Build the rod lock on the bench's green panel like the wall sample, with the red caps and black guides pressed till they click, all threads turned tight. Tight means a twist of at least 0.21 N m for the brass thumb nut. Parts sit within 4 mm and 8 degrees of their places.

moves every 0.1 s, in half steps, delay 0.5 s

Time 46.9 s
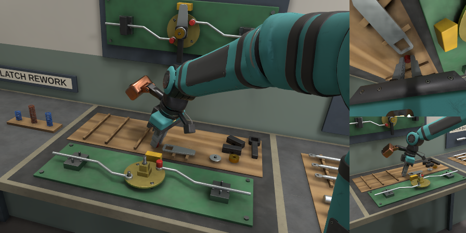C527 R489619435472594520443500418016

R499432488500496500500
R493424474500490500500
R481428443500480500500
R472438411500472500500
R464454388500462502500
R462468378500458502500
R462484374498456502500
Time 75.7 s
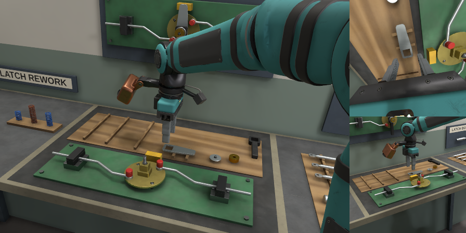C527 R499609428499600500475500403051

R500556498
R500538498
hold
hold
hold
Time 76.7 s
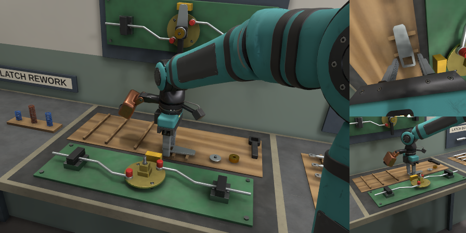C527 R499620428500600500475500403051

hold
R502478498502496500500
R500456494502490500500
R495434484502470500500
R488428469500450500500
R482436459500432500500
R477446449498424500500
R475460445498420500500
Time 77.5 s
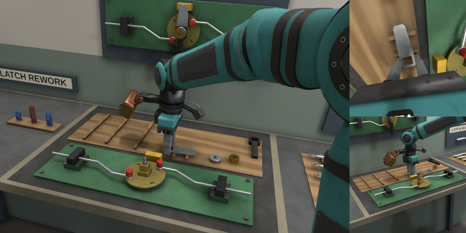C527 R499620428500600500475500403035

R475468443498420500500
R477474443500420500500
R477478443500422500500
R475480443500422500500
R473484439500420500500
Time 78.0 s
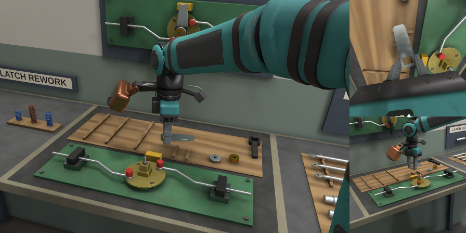C527 R497607422500600501512501401035

R471488433500420500500
R470492429500422500500
R471504433500434500500
R475520443500450500500
R484536463498470500500
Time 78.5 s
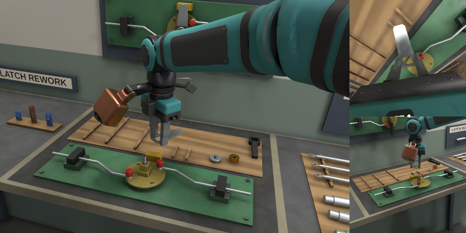C527 R491601410500600500566500425035

R493542482
R500534494
hold
R502502498502500500500
hold
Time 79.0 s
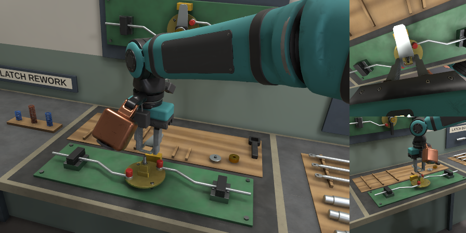C527 R485602396500600501595500469035

hold
hold
hold
hold
hold
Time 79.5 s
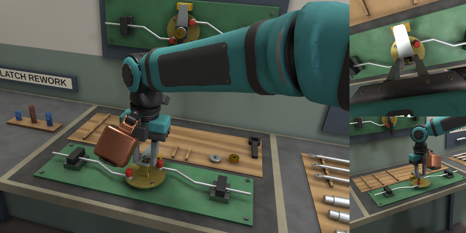C527 R484608394500600500597500475035

R502498500
R502502500500502500500
R502506500
R502510498
R502510498
R502510498
R502496498
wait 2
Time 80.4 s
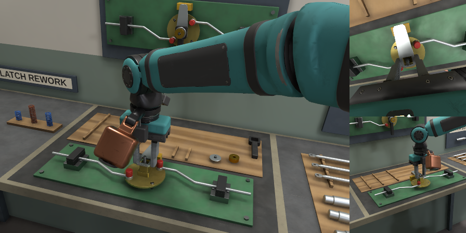C527 R484609395500600500597500474035

hold
R500496498
hold
hold
R500498498
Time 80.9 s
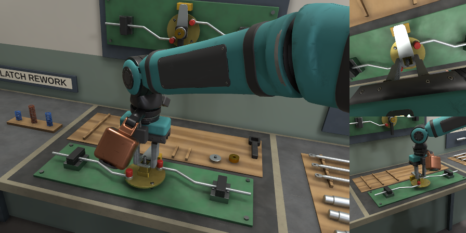C527 R484609395500600500597500474035

hold
R502498496
hold
R504498498
hold
R502498502
R500496500
hold
R500498498
R502502498
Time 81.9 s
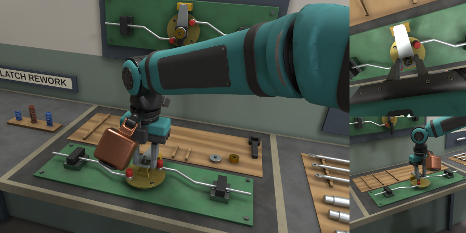C527 R484609394500600500597500474035

R502508498
R502510498
R500512498
R500512498
R500512498
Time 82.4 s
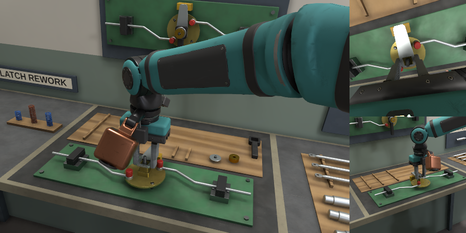C527 R484610395500600500597500474035

R502510498
R502506498
hold
hold
hold
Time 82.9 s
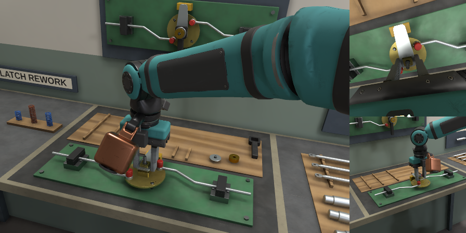C527 R484612395500600500597500474035

R502498498498500500511
hold
hold
hold
hold
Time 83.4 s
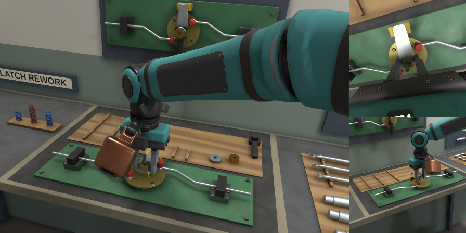C527 R484614395500600501597500474035

hold
R500476498
R502454498500502500500
R506428498500510502500
R514416501498524502487
R539414510494544504500
R563418519490564504500
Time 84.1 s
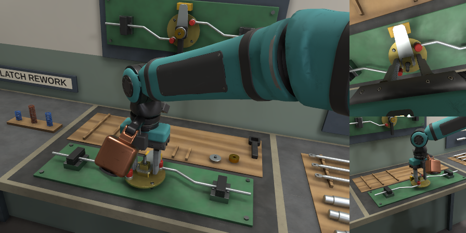C527 R484614395500600500597500474046

R583434524488576507500
R587450526490582506500
R587468526490582508500
R584478528493582510500
R581486526495580510500
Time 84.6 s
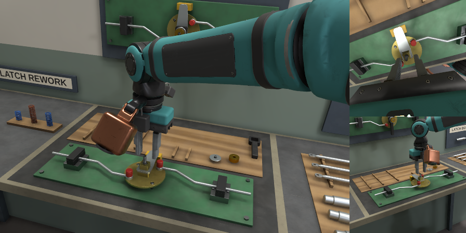C527 R486600395499600498593500463033

R579490526497580510500
R577492524497580512500
R575494524499582512500
R573498524501582512500
R571502524503582512500
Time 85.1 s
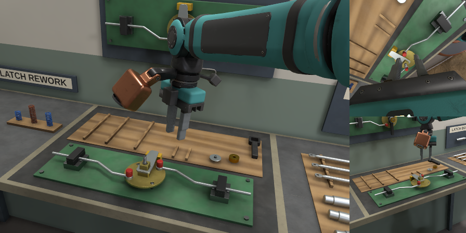C527 R504590401490599493556500417033

R571504524505580512500
R571506526507580512500
R569508527507580512500
R570512529508582510500
R572514528510582509500
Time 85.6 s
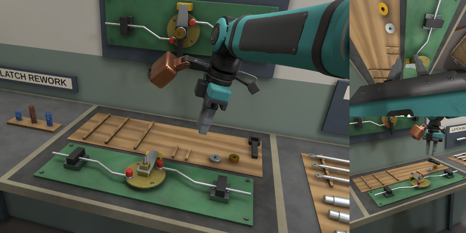C527 R520589407479598500498500400033

R572516528510582507500
R574518530512580505500
R574524534512580503500
R576530538514580503500
R576538540514582501500
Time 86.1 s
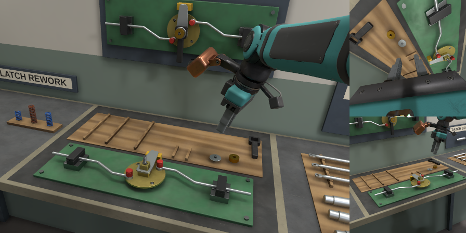C527 R536591413474595518441499419033

R576550546514580499500
R571560551514576497500
R554562547512562497500
R534556538510544496500
R515536523506524496500
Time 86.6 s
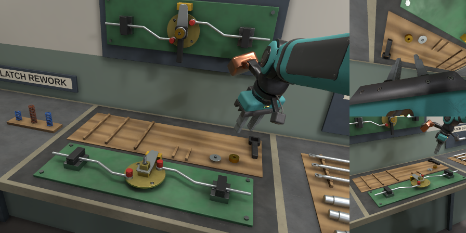C527 R551596421486592537405499468033

hold
hold
R498498498500500500500
hold
hold
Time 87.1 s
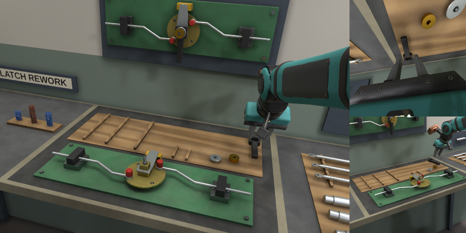C527 R565607431508588547402499520033

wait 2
R502510504
R504522510
R507534518
R505538520
R505536520
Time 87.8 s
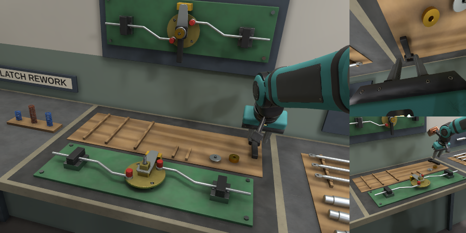C527 R566610432511587547403500524033

R505530516
R502518510
hold
hold
hold
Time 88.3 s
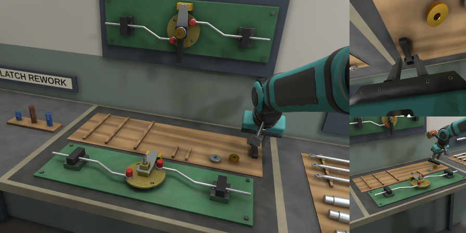C527 R567616435511587547403500524033

R502498498500500500467
hold
hold
R500498498
hold
hold
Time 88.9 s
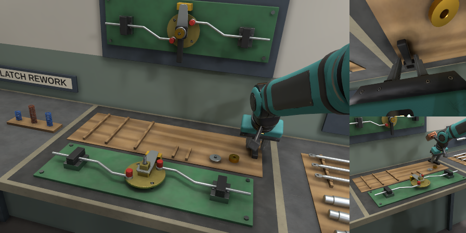C527 R567619437511587547403500524033

hold
R498476498
R492452494
R469428480
R440418463
R413426446
R397438437
R389454434
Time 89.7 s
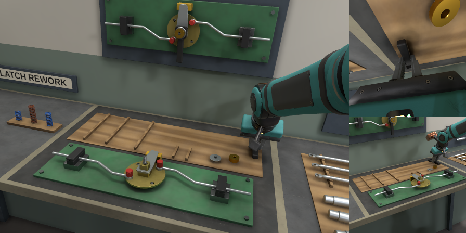C527 R567619437511588547403500524017

R384464430
R380472430500502502500
R380476428
R380480428
R380484426
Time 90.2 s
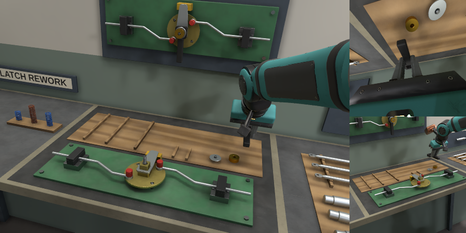C527 R554604429512587547403500524017

R378488428
R378490428
R378494428
R378496426
R378500426498500500500
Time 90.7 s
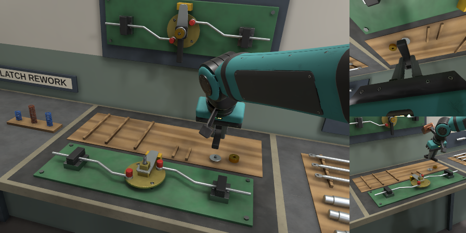C527 R530598415513587548403500525017

R380504428
R393514437
R411526448498500502500
R444542467
R473548483
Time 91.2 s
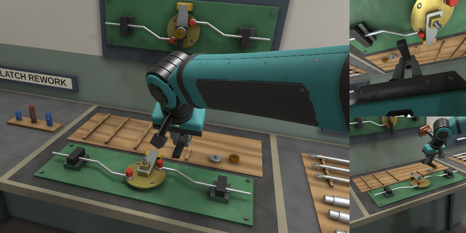C527 R504596399513587548403500525017

R494538494
hold
hold
hold
hold
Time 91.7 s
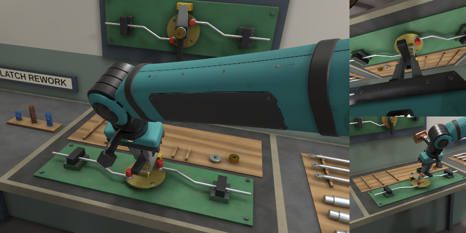C527 R483600387513587547403500525017

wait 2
R500498498
hold
R500502498
R500506498
R500510498
R500512498
R502512496
R500498498
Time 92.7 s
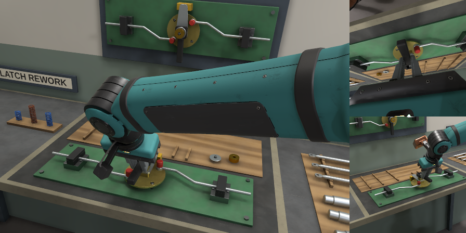C527 R482605386512587547403500525017

hold
R500488498
hold
hold
hold
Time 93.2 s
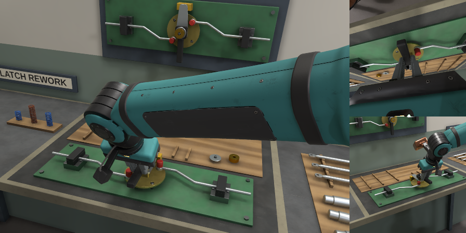C527 R482607386512587547403500525017

hold
R502498498
hold
R502500500
R500498500
hold
R498496496
R500498496
R502498496
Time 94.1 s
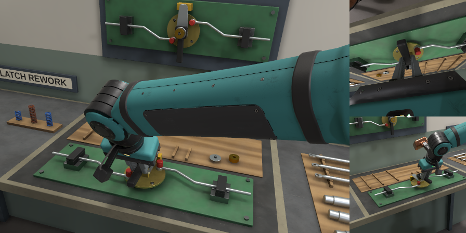C527 R482606386512587547403500525017

hold
hold
R500500498
R500506498
R500510498
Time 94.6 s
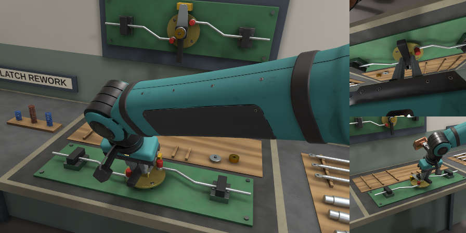C527 R482606386512587547403500526017

R502512498
R502512498
R500508498
R500504498
hold
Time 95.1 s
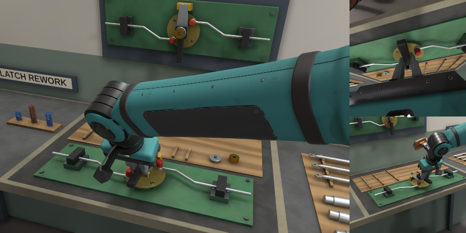C527 R482607386512587547403500525017

hold
R500498498500500500511
hold
hold
hold
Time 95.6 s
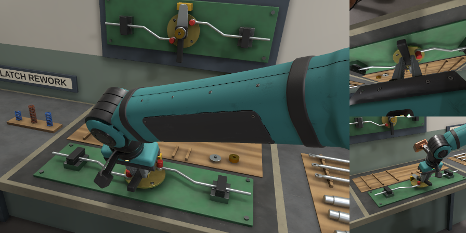C527 R482610386512587547403500525017

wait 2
R502480498
R504460500
R512442503
R526442509498498500521
R555456523498492500500
R586472538498486500500
